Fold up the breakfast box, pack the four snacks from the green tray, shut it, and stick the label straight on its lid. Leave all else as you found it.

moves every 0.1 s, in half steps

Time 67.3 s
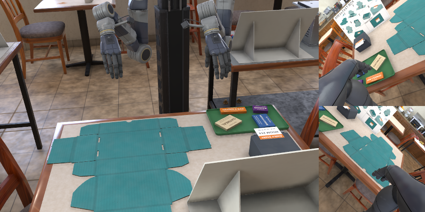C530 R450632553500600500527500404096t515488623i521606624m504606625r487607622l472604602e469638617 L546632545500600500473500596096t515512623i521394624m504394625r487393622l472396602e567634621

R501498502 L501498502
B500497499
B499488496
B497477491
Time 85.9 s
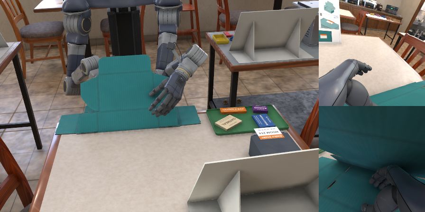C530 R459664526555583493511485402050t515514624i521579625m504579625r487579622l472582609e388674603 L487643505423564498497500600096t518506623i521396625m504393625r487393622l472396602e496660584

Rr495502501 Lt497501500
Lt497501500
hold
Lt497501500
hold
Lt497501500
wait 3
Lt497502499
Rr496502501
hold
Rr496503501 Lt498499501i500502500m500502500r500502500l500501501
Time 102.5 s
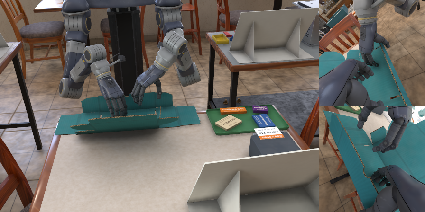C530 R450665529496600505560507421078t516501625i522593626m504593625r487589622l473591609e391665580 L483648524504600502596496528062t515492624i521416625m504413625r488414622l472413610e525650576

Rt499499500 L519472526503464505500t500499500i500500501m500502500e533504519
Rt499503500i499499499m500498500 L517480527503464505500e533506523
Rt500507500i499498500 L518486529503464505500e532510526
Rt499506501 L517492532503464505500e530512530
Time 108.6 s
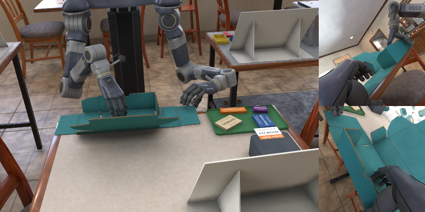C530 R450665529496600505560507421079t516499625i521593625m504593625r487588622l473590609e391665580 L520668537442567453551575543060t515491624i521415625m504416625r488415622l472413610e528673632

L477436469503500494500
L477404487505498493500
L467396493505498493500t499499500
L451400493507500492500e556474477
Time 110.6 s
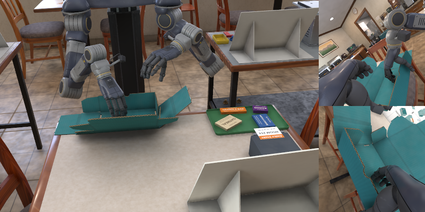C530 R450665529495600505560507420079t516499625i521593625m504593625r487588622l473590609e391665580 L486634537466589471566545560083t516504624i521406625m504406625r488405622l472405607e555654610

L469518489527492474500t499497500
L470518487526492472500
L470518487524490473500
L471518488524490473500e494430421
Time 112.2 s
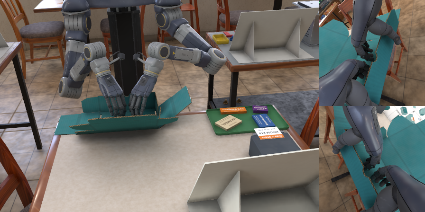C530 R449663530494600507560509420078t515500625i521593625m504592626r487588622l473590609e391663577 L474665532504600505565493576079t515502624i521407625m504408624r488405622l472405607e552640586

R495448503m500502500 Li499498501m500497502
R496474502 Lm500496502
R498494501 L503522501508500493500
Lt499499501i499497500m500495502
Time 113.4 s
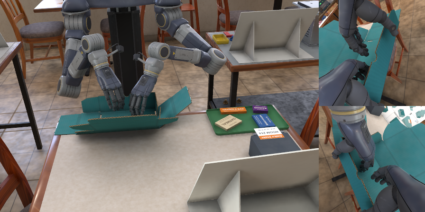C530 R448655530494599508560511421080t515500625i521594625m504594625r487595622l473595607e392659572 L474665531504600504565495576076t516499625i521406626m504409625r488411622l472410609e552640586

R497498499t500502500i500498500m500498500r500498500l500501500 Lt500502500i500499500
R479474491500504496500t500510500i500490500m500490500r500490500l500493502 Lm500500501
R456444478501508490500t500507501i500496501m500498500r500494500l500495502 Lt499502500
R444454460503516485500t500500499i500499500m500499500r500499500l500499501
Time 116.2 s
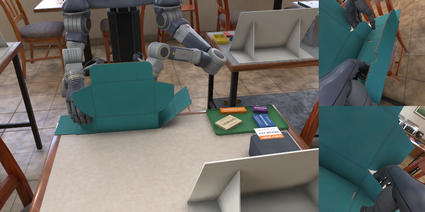C530 R427656504519597486508484402061t515509624i520585625m504584625r487585622l472587609e391667584 L474665531504600504565494576080t516503624i521406625m504409625r488411622l472410609e552640586

R539504509474492523500i501497500
R548510504470490516500m500501500
R553520501468490513500
R553530492474492507500i502498500 L501522506
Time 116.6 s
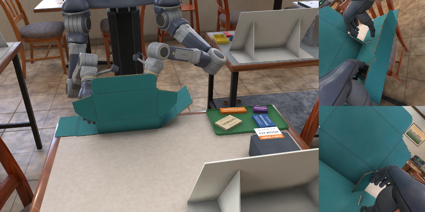C530 R437659504507593463516463409059t515509624i520582625m504584625r487585622l472587609e393671593 L474665531504600504564494577080t516502624i520405625m504409625r488411622l472410609e552640586

R548534483485496501500i503500500
R527526483493498499500i502501500
R510516490 Lt499499500
R501516493i500502500 Lt499498501
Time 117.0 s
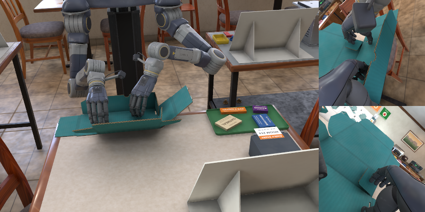C530 R442662501507591458517458411059t513509624i522582625m504584625r487585622l472587609e395672595 L475665531505600504564494577081t516502625i520404625m504408624r488411622l472410609e552640586

Ri500503500 Lt499497501i501502501m500501501
hold
Ri500503500 Lt499494501i501504501m501503501
Rt503501501 Lt499489501i501507501m501504501
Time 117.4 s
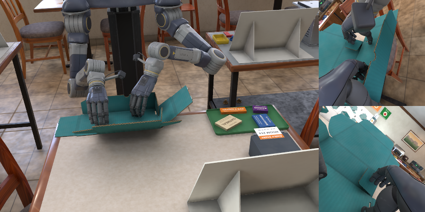C530 R442662501507591459518458411060t513509624i522584625m504584625r487585622l472587609e395672595 L475665531504600503564495577078t516499626i519404625m503407625r488411622l472410609e552640586

Ri499503501 Lt500483500i501510501m501506500
Li501510501
Rt504501500 Lr500501500
Rt503501500i500502500 Lt499497499i502511500m500505500r500505500l500504500
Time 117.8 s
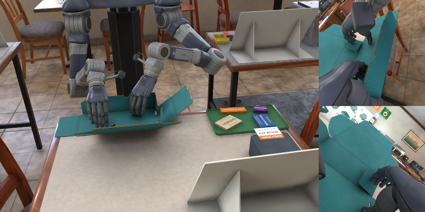C530 R442662501507591459518458411061t514509624i521586626m504584625r487585622l472587609e395672595 L474665531504600504564495577064t516487626i519405625m504412624r488411622l472410609e552640586

R489500506502502499500t502506500i500498500m500499500 Lt499502499i502510500r500506500l500505500
R471470527512502501500t502511500i500495500m500497500e488494486 Lt499504500i502509501m500503501
R462434543514500501500t500498500i500498499m500501500 Lt499504500i502507501m500501501
R472412549510500501500m500501500 Lt499503500i502506501
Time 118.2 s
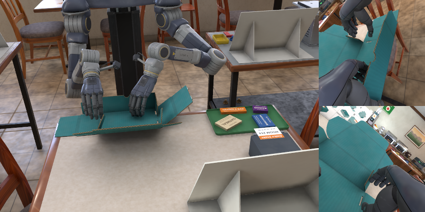C530 R436653508507594466517465408054t516514624i521583626m504583625r487585622l472587609e393671591 L474665531504600504564495577067t516492625i519406625m504414624r488417622l472415609e552640586

R477420558511500499500t499493500 Lt499503500i502505501
R467450574516498496500i500501500
R458476586522498495500
R452492592526500493500 Lt499501500
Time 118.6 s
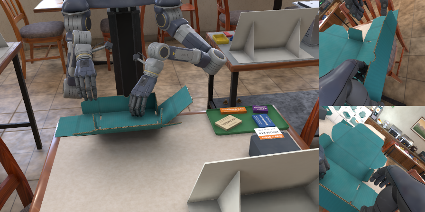C530 R429643525510597477517476404060t515509624i521584625m504584625r487585622l472587609e392668585 L474665531504600504564495577070t516495625i519406625m505414624r488417622l472415609e552640586

R456496583524500494500
R468498563519498497500e481494494 Li502505501
R476498545514498497500e458486489
R478498539512500496500e416474488 Lm499500501
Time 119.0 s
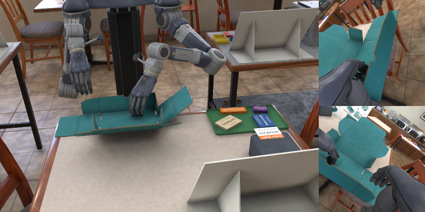C530 R423643538514598489517487402060t515509624i521584625m504584625r487585622l472587609e387667585 L474665531504600504564495577071t516496625i519406625m505414624r488417622l472415609e552640586

R478500539512500498500e401466494 Lt499501500
R472514549517500498500e422480519
R470532557518498495500e451504556
R477552542513498495500e478526587
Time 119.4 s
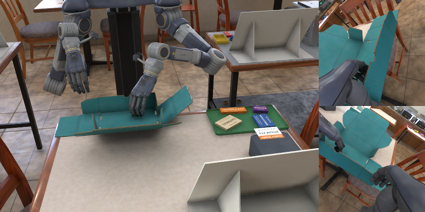C530 R417648549517599500517497401060t515509624i521584625m504584625r487585622l472587609e370664591 L474665531504600504564495577072t515497625i519406625m504414624r488417622l472415609e552640586

R490566510e510538599
R496550472502500492500e522528570 Lm500500501
R496522441502500483500
R503508430503500476500
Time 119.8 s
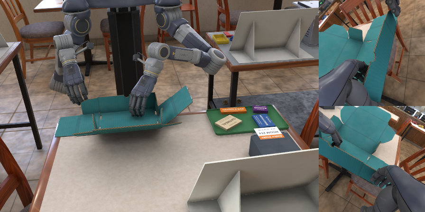C530 R417656541526597503517498401060t515509624i521584625m504584625r487585622l472587609e372669604 L474665531504600504564494577072t515497625i519406625m504414624r488417622l472415609e552640586

R520506435502500470500
R541504449499502473500
R559502466500502484500
R569498490500500500500
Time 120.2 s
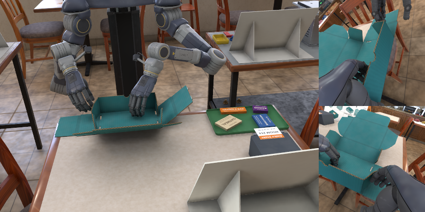C530 R427657532541591504516497401060t515509624i520584625m504584625r487585622l472587609e374669601 L474665531504600504564494577072t515497625i519406625m505414625r488417622l472415609e552640586

R573496513498500517500
R562496530496500522500i501501500e498480446
R546496539497500520500
R526498531498500513500
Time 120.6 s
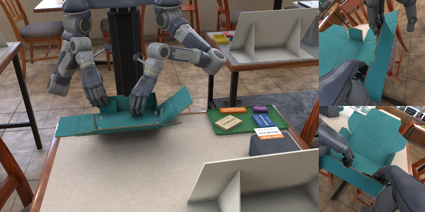C530 R437656537528596502516498401061t515509624i521586625m504584625r487585622l472587609e374666590 L474665531504600504564495577072t515497625i519406625m504414625r488417622l472415609e552640586

hold
R502500504501498502500
Ri501497500
Ri501496501
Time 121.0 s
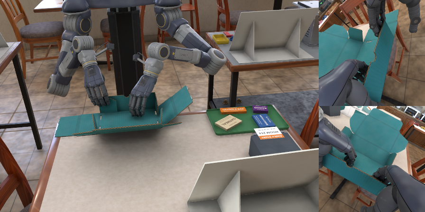C530 R438656538525597502516498401062t515509624i521587625m504585625r487585622l472587609e374665588 L474665531504600504564495577072t515497625i519406625m504414625r488417622l472415609e552640586

hold
R498500501i500495501
R482488483501500490500
R458472459502500478500i500494500
R452452458499494478500i500496499
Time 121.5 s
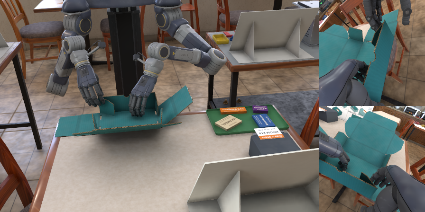C530 R433652533535594503517497401059t515509624i521582626m504584625r487585622l472587609e373665590 L474665531504600503564495577073t515497625i519406625m504414624r488417622l472415609e552640586

R465440473497486486500i500499499
R481454478493478492500i500502500
R489480472489470492500i500503500
R494498467488468491500e490498510
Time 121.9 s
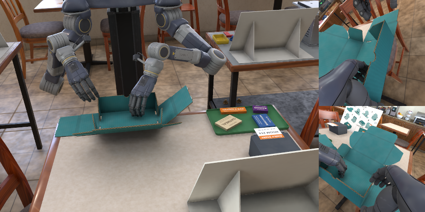C530 R429644527541591505535489407060t515509624i521583626m504584625r487585622l472587609e368661586 L474665531504600504564495577073t515497625i519406625m504414625r488417622l472415609e552640586

R495506466488468491500e490500507
R497508465486468491500e496498500
R496508463486468491500
R497508465488468491500
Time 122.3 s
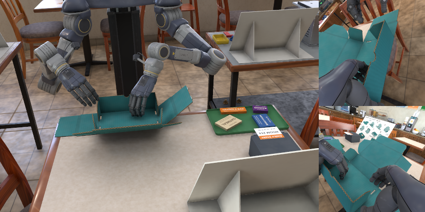C530 R429645520545589507555478420060t515509624i521584625m504584625r487585622l472587609e367660586 L474665531504600504564495577072t515497625i519406625m504414625r488417622l472415609e552640586

R498508467488468491500
R497506465486468491500
R497508465487466493500
R497508465489466492500
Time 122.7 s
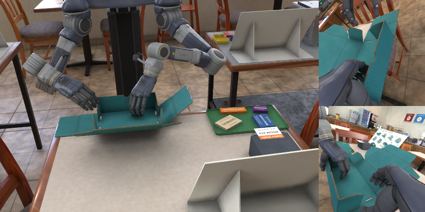C530 R428647513548587510570469436060t515509624i521584625m504584625r487585622l472587609e367657582 L474665531504600504564495577072t515497625i519406625m504414625r488417622l472415609e552640586

R497508465488468491500
R499506464488468491500
R499508464486468491500
R497508465486468491500
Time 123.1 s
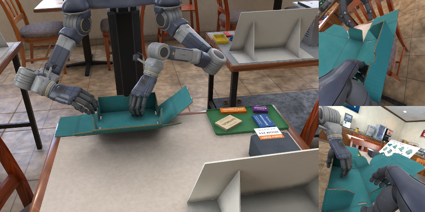C530 R428649505551584515582457461060t515509624i521584625m504584625r487585622l472587609e368651573 L474665531504600504564495577072t515497625i519406625m504414625r488417622l472415609e552640586

R498508467489468492500
R500504475493478495500r500500499
R501502490496492497500
R500500500
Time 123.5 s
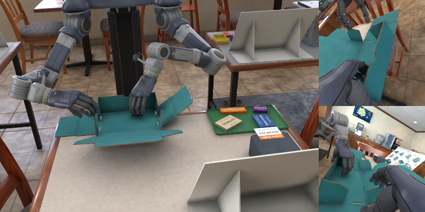C530 R428649501552583519584453474060t515509624i521584625m504584625r487585621l472587609e370645566 L474665531504600504564495577072t515497625i519406625m505414625r488417622l472415609e552640586

hold
hold
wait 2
R501502502r500500501
hold
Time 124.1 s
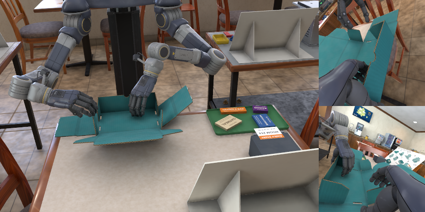C530 R428649501552583518584453474060t515509624i521584625m504584625r487585622l472587609e370645566 L474665531504600504564495577072t515497625i519406625m504414625r488417622l472415609e552640586

R501500502
hold
Rr500499500
Rt501501500i500502500
Rt521512501i500512499m500507501r500501500
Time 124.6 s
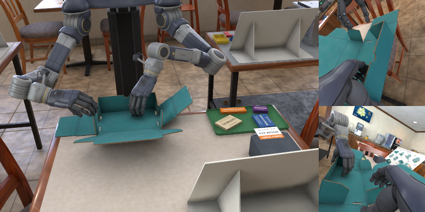C530 R428649501552583518584453474060t516510624i521585625m504584625r487585622l472587609e370646566 L474665531504600504564495577072t515497625i519406625m504414625r488417622l472415609e552640586

Rt547535491i502531492m500522502r499513500l499505499
Rt554558474i504547481m500545494r497536493l495513495
Rt533572457i505545475m500557479r496544487l490527485
Rt499565456i503525483m501540481r496539482l490527482
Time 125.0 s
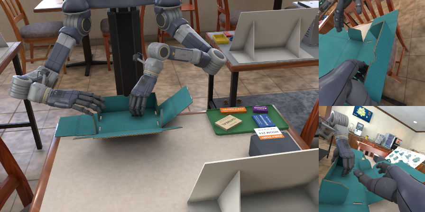C530 R428649501552583518584453474047t575574594i526635605m504637616r484624614l465606601e370646566 L474665531504600504564495577072t515497625i519406625m505414625r488417622l472415609e552640586

Ri501510492m501520487r498526482l493523481
Rt488517487i501506494m500509492r499514488
Rt491506498m500507493r499508492
R503510496
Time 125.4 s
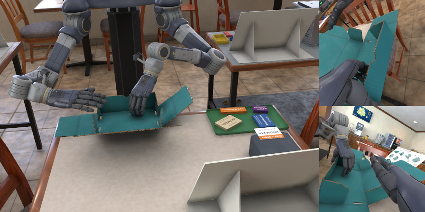C530 R428649501552583518584453474030t559603574i527643598m504652603r482644598l461623586e370646566 L474665531504600504564495577072t515497625i519406625m504414625r488417622l472415609e552640586

R509544486499500503500
R512570484t498501500e511506499
R507560501500498500500
R498536522499496498500t501500499
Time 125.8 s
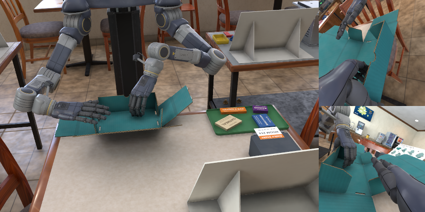C530 R429660499551584519585454475030t556604575i527644597m504653602r482645597l461623585e372647567 L474665531504600504564495577072t515497625i519406625m505414625r488417622l472415609e552640586

R492518532499490498500t499500500
R488506533498484496500t501500500
R488500532497480495500t499500500
R487504527492476493500l499500500
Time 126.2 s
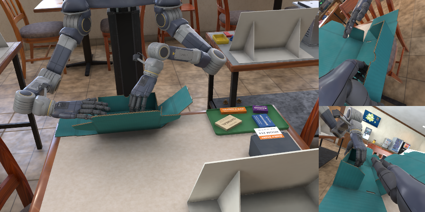C530 R427662506552583523586451485030t556604574i527644597m504653602r482645597l460624584e372650569 L474665531504600504564495577072t515497625i519406625m505414625r488417622l472415609e552640586

R488512520483476493500
R491518516476480493500l500499501
R495522516472486495500l501498502
R497524515469492496500
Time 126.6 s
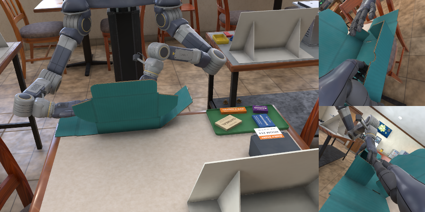C530 R425666510554583513583445509030t555604574i527644597m504653602r482645597l460624583e372651571 L474665531504600504564495577072t515497625i519406625m505414625r488417622l472415609e552640586

R497524515471498497500l501498503
R499524514478500498500l500498503
R501524511486500499500l500497503
R502524508491500500500l500496504
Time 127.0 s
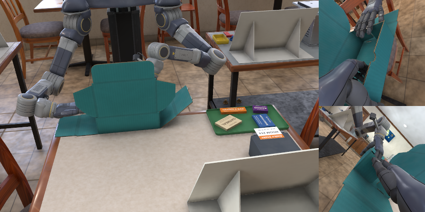C530 R425670513556583500582445518030t555604574i526645596m504653602r482645597l460625583e372657577 L474665531504600504564494577073t515497625i519406625m505414625r488417622l472415609e552640586

R499520503
R501520502 L502514508
Ri503496504 L503496510
Ri504495506 L502470512
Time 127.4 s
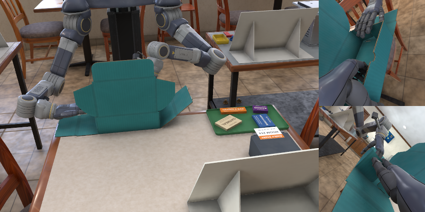C530 R424671513557582499581444519032t555604574i524647592m504653602r482645597l461625582e372658578 L475665532505600506564492576072t515497625i521408625m504413625r488417622l472415609e552639585

L500442509t500502499i500499500m500495500r500490500l500491498
Ri505496504 L498436505t500504499i500496500m500492500r500488500l500489498e499456469
Ri505495505l499495506 L497462504
Ri506495506 L499488503i500498500
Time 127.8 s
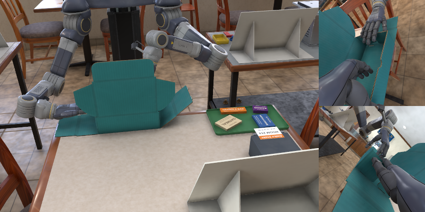C530 R424671513557582499581444519031t555604574i526646593m504653602r482645597l461625582e372658578 L474654533507599508564490576079t515500624i521406626m504406625r488405622l472404607e552633580

Ri505495506l498495507
Rl498494507
Rl499492509
Ri504494507l499491510
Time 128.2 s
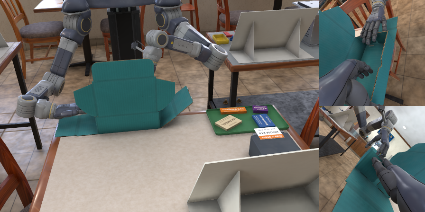C530 R424671513557582499581444519031t555604574i527645593m504653602r482645597l460624583e372658578 L474654533507599508564490576080t515501624i521406626m504406625r488405622l472404607e552632580

Ri504494507
Ri503494508l499492509
Ri503493508l499492508
Rl499493507 L504478500t500493500i500504500m500505500r500507500l500505502
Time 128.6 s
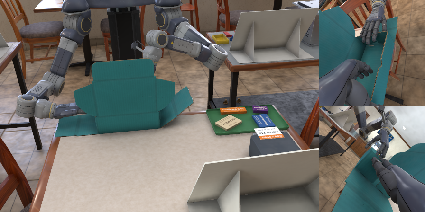C530 R424670513558582498580444519030t555604574i527645595m504653602r482645597l460623585e372658578 L475654533507599508564489576080t515501624i521406626m504406625r488405622l472404607e552632580

Ri503491510 L513436500498504501500r500509500l500508503
Rl499493507 L538422500496510505500i500504500m500505500r500504500l500507502
Ri503492509 L572440502492520511500t500496500i500504500m500505500r500504500
L595458503490526515500i500504500e551518570
